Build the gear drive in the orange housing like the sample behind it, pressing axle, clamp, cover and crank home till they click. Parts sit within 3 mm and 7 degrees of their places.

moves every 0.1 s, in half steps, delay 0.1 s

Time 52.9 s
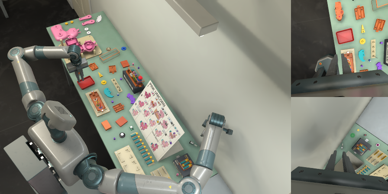C555 R597836431508596526439526425024e557793338 L403866544500600500588500548015e319807538

R454478485507612523497e492480485
R452494485509618523500e492484481
R452498485511620523500e492484481
R452500485511620523500
R450498485513620523500
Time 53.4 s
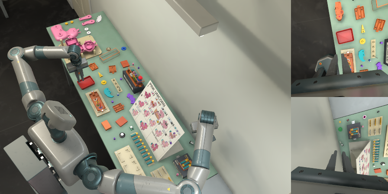C555 R587832428514596522401513503021e555788333 L403866544500600500588500548015e319807538

R450500485514622521500
R448500486514624521500
R450500485516626518500e493486489
R452498487518626518500
R459496490520626516500
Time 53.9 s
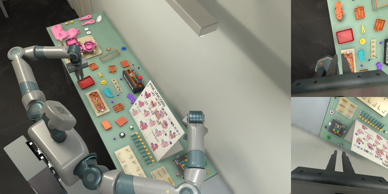C555 R577832425519597518440496580021e554786330 L403866544500600500588500548015e319807538

R467498495520626516500
R484498504522626516500
R504500516524626516500e503482530
R534498539521612512500e505476550
R567498563517592510500
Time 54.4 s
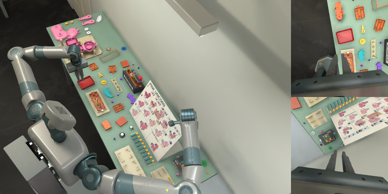C555 R574832426523596515517481597021e553785332 L403866544500600500588500548015e319807538

R589500581513560505500
R598504590506532503500
R585524577
R560550554
R533576529
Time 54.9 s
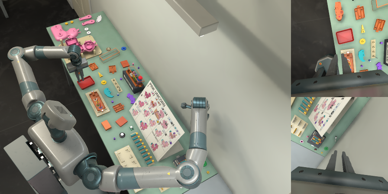C555 R592835444523597513550477583021e556783353 L403866544500600500588500548015e319807538

R515590510
R504596502e510538499
R500598498502500498500
R500598498
R498598498
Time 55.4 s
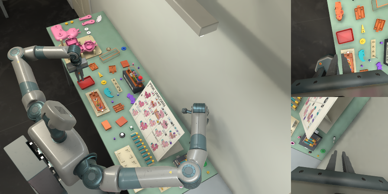C555 R594855445524596513550476583021e558791353 L403866544500600500588500548015e318807538

R500598498
R500598498
R500598498
R498598498e507542511
R498598498e505538510
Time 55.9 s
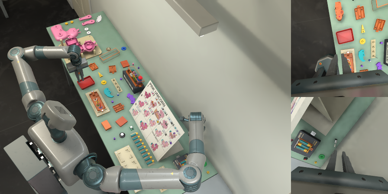C555 R594874445524596513550476583021e560799353 L403866544500600500588500548015e318807538

R498596498
R498584496
R500566498
R500542498
R500524498
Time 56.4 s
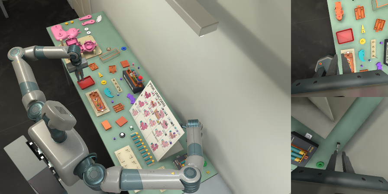C555 R594893445524596513550476583021e561807355 L403866544500600500588500548015e318807538

hold
hold
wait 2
R498502498
R498506498
R498510498
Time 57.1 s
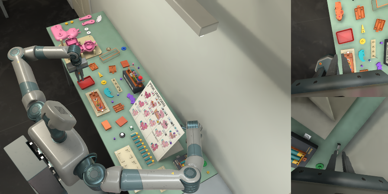C555 R594894445524596514550476583021e561808355 L403866544500600500588500548015e318807538

R500512498
R500514498
R500514498
R500512498
R500512498
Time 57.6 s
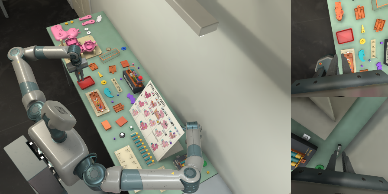C555 R594897445524596513550476583021e561809355 L403866544500600500588500548015e318807538

R498512498
R498514498
R498514498
R500514498
R500512498
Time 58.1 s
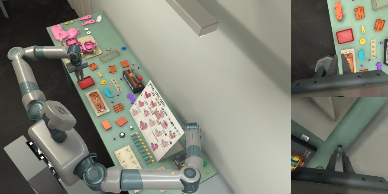C555 R594900445524596513550476583021e561811356 L403866544500600500588500548015e318807538

R500512498
hold
hold
hold
R498498498500500500479
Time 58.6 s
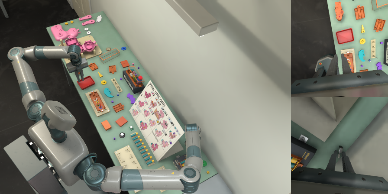C555 R594902445524596513550476583021e561812356 L403866544500600500588500548015e318807538

hold
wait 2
R500498498
hold
hold
R500462498
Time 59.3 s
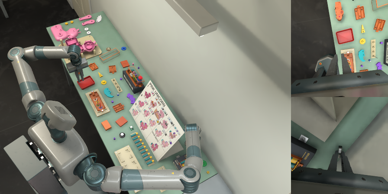C555 R594902445524596513550476583014e561812356 L403866544500600500588500548015e318807538

R500422498e497460492
R500384498
R498366496
R498358498
R498356498
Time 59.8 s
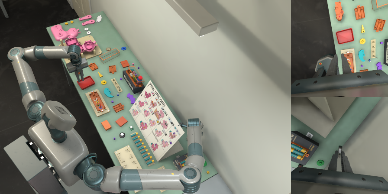C555 R594884445524596514550476583014e561805354 L403866544500600500588500548015e318807538

R498356498e490436499
R498356498
R498354498
R498356498
R498356498
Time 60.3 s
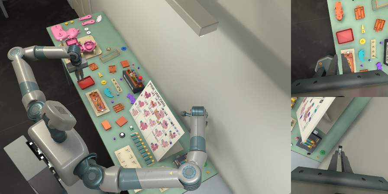C555 R594851445524596514550476583014e558790353 L403866544500600500588500548015e318807538

R492360501
R461386512e484442522
R424418526
R391454538
R376480546
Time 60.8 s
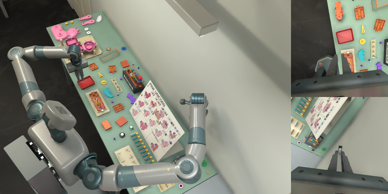C555 R584830449525596513550476583014e555779356 L403866544500600500588500548015e318807538

R368494548
R366498549
R364498549500496502500e486470556
R364498547498490500500
R364500547494476499500
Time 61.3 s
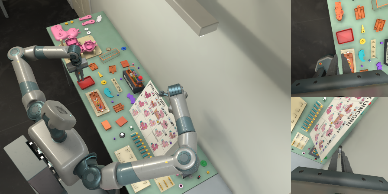C555 R557829459525596513548476584014e552773366 L403866544500600500588500548015e318807538

R366500547488458497500
R370500546481430496500
R378500543475408495500
R391498536473390493500e480492573
R405498530471382493500e481496566
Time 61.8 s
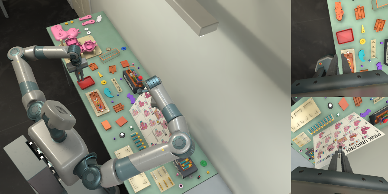C555 R532829468523597512508486599014e549769379 L403866544500600500588500548015e319807538

R416498525471376491500e483500562
R420500525471376493500e483506562
R420500525473374493500
R420500527475374493500
R420498527475374493500
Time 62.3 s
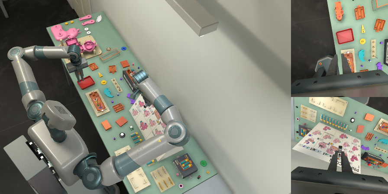C555 R513829475518598510422508562014e544769395 L403866544500600500588500548015e319807538

R420498527475374495500
R420498527475374495500
R420500527477374496500
R420500525479374496500e471516566
R420498525479374496500
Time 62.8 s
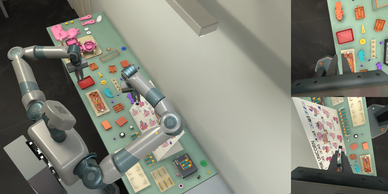C555 R496829481514599508405516474014e538772409 L403866544500600500588500548015e319807538

R422498525481374496500
R420498525482374498500
R420500527484372498500e463516564
R420500525484372498500e454496557
R420498525486372498500e452496556
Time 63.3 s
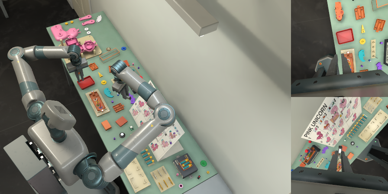C555 R480829487510599506463509407014e531775422 L403866544500600500588500548015e319807538

R420498525486372500500e452508558
R420498527488372499500e452506556
R422500527488372501500e449500552
R422498525490372501500e447504552
R420498525490372501500e446516556
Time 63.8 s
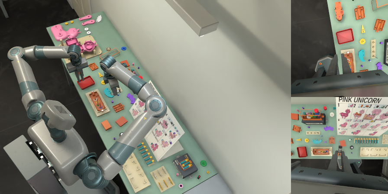C555 R465829492507600504544501410014e522774430 L403866544500600500588500548015e319807538

R420498525490372501500e441504551
R420498527492372501500e439502549
R420498525494372503500e439504547
R420500525494372505500e438500543
R422506525496372504500e438510545
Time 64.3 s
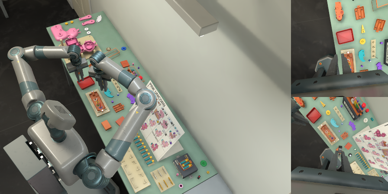C555 R448829498503600502598497481014e510775440 L403866544500600500588500548015e319807538

R426518524496378504500e443526546
R443556516498408504500
R467596510500446502500
R486626502500476502500
R496638498
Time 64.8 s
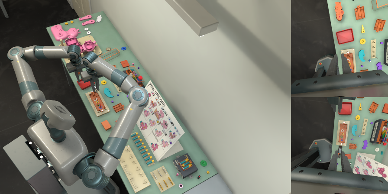C555 R436843502500600500588500548014e502785449 L403866544500600500588500548015e319807538

R500640496500496500500
R500636496
R500620496
R500596496
R500560496
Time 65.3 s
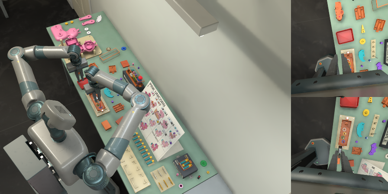C555 R436868502500600500587500549014e504799452 L403866544500600500588500548015e319807538

hold
hold
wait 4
R502498496
hold
hold
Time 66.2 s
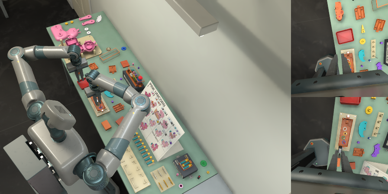C555 R436873502500600500587500549014e505804452 L403866544500600500588500548015e319807538

hold
B501501500
B504508500
B511520499
B519533498
B526543498
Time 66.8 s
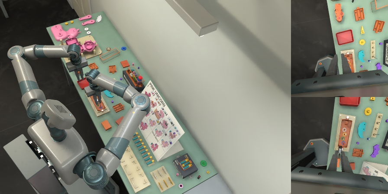C555 R435873504500600501587500549014e504804456 L402865546500600501588500548015e318807542

B528548499
B527547499
B523540499
B517529499
R503494490 B509515499
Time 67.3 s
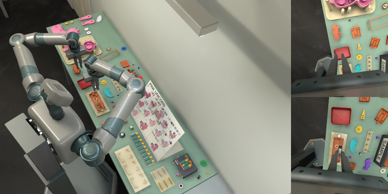C555 R429874533500600499587500549014e498804482 L396867575500600500588500548015e312807569

hold
hold
hold
hold
hold
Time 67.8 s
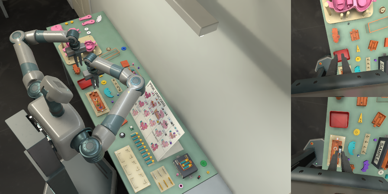C555 R429873535500600500587500548014e497804485 L396866577500600501588500547015e312807573

hold
hold
hold
hold
hold
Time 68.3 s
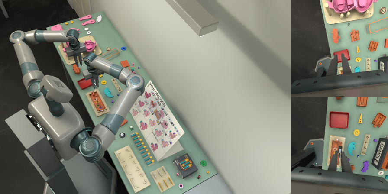C555 R428873536500600500587500549014e497804486 L396866578500600500588500547015e312807573

hold
R501516494491500495500
R503538492483500490500
R503570490481500488500
R501592492483502490500
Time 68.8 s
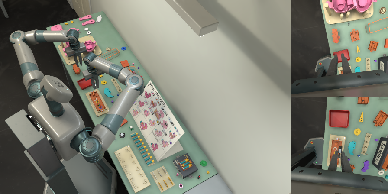C555 R429877535503600494587500549014e493806488 L396866578500600500588500547015e312807573

R501594494
R502578496
R502550496500500500500
R500528496
hold
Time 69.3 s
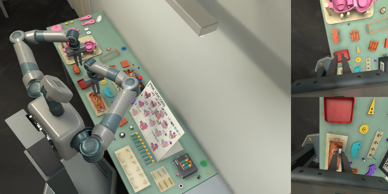C555 R429893535507599488588500548014e490815490 L396866578500600500588500547015e312807573

R500506498
hold
R500502498
hold
hold
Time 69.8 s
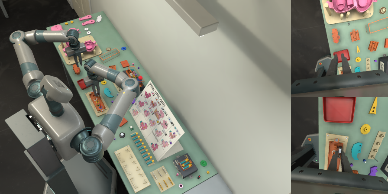C555 R429895535507599488588500548014e490816490 L396866578500600500588500547015e312807573

hold
R500504496
R500510496
R500512496
R500510498
hold
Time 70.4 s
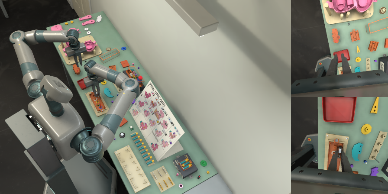C555 R429897535506599488588500548014e490817490 L396866578500600500588500547015e312807573

R498502500
R498500500
R498500500
R498500500
R498500502
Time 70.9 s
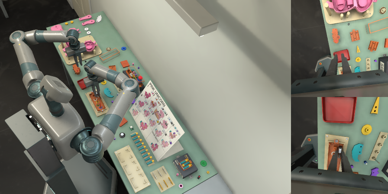C555 R428898535507599488588500548014e489817490 L396866578500600500588500547015e312807573

hold
R498498502
R496498502
R496498504
hold
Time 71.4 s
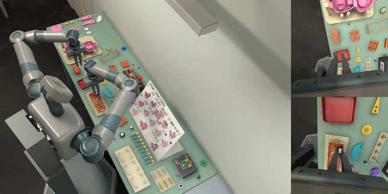C555 R428898535507599487588500548014e489818490 L396866578500600500588500547015e312807573

hold
hold
R498500502
R500504498
R500506498
R500508498
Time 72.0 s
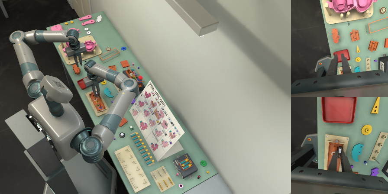C555 R428898535507599488588500548014e489818490 L395866578500600500588500547015e311807573

R500510498
R500510498
R500510498
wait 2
R500504498
R500498498
hold
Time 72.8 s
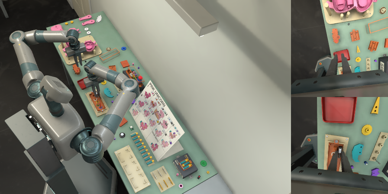C555 R428898535507599488588500548014e489818490 L396866578500600500588500547015e312807573

hold
hold
R500498498500500500510
R500498498500500500508
hold
hold
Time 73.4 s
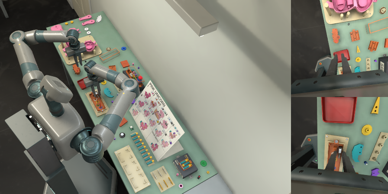C555 R428898535507599488588500548022e489818490 L396866578500600500588500547015e312807573

R500494496
R500480496
R500460496
R500446498
R500438498
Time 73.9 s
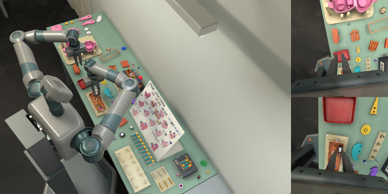C555 R428894535507599488588500548022e489816490 L396866578500600500588500547015e312807573

R505426491
R512416483500504500500 L504494496
R535428456502514498500 L525478487
R560448427504524498500 L552464474502498498500
R580470405504532498500 L588466460502496498500
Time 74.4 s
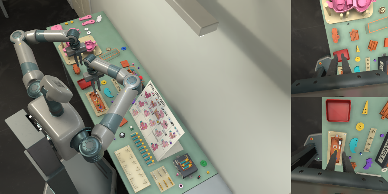C555 R433879530507599489591499542022e497806486 L399864577500600500588500548015e315805575

R589480396504534500500 L613478448502494496506
R589486394504534498500 L628490442502494496500e625464539
R589488394504536498500 L632496441502494496500e632464534
R587488392504536498500e598482405 L634498441503494494500
R589488392504536498500e595480397 L634498439503494494500
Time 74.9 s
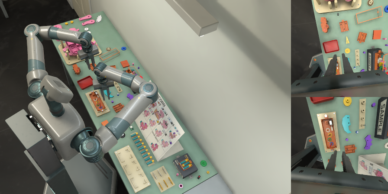C555 R452876509505599491598496519022e519802469 L424861567502600502586497551021e340798582

R589490392502536498500 L634498439503494494500
R589490392502536500500 L634498439501494494500
R589490394502536500500 L634498439501494494500
R589488394502536500500 L636498441501494494500
R589488394502534498500e569492362 L637498443501494494500e645484480
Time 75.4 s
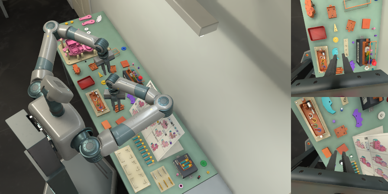C555 R471874488504600493600496493022e538800444 L453861555506600504583493555021e370794584

R587488392504534498500e562490352 L639496449501494494500
R587488392504534498500e556496345 L640496455503492494500
R587488392502536500500e547500336 L641498461503492494500
R589488394502536500500 L643498468503494494500
R587490394502536500500 L644500476501494494500
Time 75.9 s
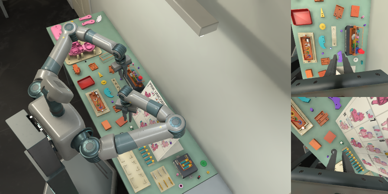C555 R490872466503600495595496468022e549798411 L482861546508599506580490559021e399791577

R587490394502534500500 L645498484501494494500
R587488396502534500500e500512319 L644498488501494492500
R587488396502536500500 L644496492503494492500
R585488396502536500500 L644498492503494492500
R585488396502536500500 L644498494503494494500e615514413
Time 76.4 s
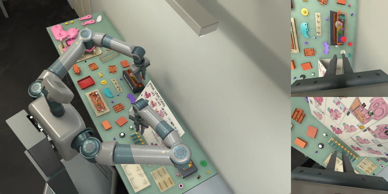C555 R509870444501600497583497445022e550802373 L513861544512599507577487562021e424794564

R585488396502536500500 L640502495503494494500
R587488396502536498500 L618520497503494494500
R585488396502534498500 L590546498501496494500
R585488396502534498500 L553572502
R582486401502534500500 L525586505
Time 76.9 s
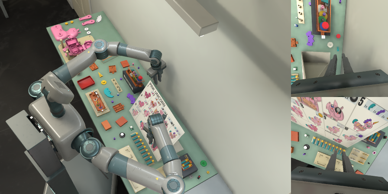C555 R528868423500600499567499425022e539808340 L537867543514599508574484565021e442800549

R571488412502530500500 L505596506e510556497
R557490429502524500500 L498598502
R535494456500516500500 L496600502
R518496480 L496598500
L496582500
